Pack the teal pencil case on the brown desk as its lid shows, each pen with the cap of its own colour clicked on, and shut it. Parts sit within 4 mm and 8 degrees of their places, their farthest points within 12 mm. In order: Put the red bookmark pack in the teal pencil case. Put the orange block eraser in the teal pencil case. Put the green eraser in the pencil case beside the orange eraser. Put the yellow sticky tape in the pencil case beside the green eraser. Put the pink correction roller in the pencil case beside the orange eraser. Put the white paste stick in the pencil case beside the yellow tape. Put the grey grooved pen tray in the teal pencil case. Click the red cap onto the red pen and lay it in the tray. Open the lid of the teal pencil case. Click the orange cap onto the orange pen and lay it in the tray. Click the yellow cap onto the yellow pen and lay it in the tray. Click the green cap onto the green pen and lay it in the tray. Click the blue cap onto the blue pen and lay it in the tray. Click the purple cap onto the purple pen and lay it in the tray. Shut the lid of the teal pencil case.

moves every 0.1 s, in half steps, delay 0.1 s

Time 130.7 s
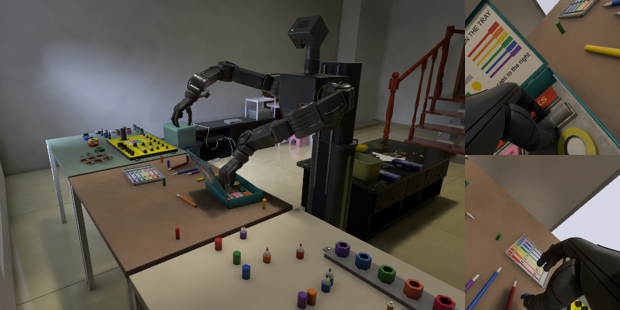C518 R446578592500600500418500442044t513511604i520567605m505568605r491534555l482533550e492525676 L497628534501600499587500549006t513474604i514448605m505463553r491464547l482465543e559552491

L502500499
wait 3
Lt501494499i500506498
Lt500499500i500501500
Lt500501500i500499500
Lt500501500i500498500
Li500499500
hold
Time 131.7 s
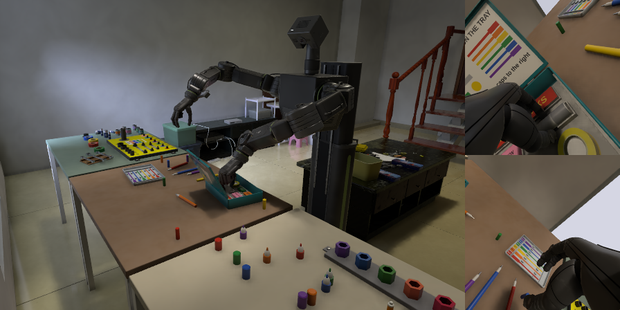C518 R446578592500600500418500442044t513511604i520567605m505568605r491534555l482533550e492525676 L497628534501600499587500549010t513476604i513445605m505463553r491464547l482465543e559552491

L503494500
L503482500
L503466500
L503448500
L503436500t500501500i500499500m500501503r500500502l500500502e502458496
Re498502494 L503426500i500498500m500500505r500501503l500501503e499434498
